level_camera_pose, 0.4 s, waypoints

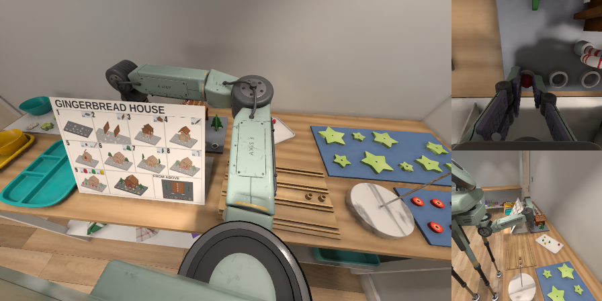R -282 450 444, 1 100 0, 99 -1 -11, 16. Base. Head 13 50. Camera 1341, 0 77 64, 100 0 0
R429612361501600500599499489016 B500500500 E500500

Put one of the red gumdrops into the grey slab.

R429612361501600500599499489031
